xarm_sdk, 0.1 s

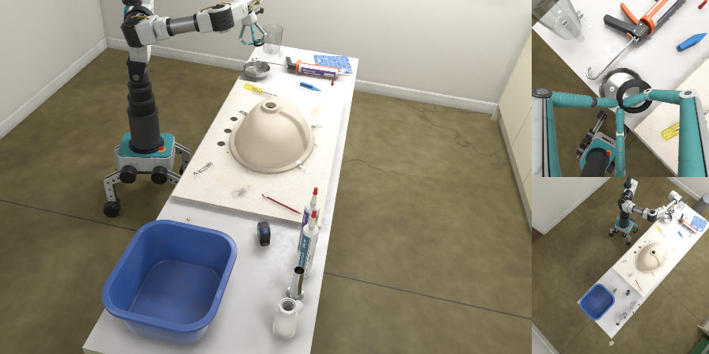R 597 130 162, 25 15 -96, 3 -99 -15, 9, tips 0 -11 166, 10 5 167, -9 5 167. Base. Camera 467 -2176 1228, 8 76 -65, 100 -5 7
arm.set_servo_cartesian([597.0, 130.3, 161.8, -171.1, -14.7, -0.6])
arm.set_gripper_position(42)
arm.move_thumb(0.0, -10.9, 166.4)
arm.move_index(10.0, 5.4, 167.1)
arm.move_middle(-8.9, 4.6, 167.1)
base.move(0.0, 0.0, 0.0)

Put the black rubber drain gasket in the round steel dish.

arm.set_servo_cartesian([602.9, 137.7, 113.8, -175.3, -8.1, 0.3])
arm.set_gripper_position(0)
arm.move_thumb(0.0, -10.3, 166.1)
arm.move_index(4.0, 3.2, 163.4)
arm.move_middle(-3.3, 4.6, 165.0)
base.move(0.1, 0.1, 0.0)
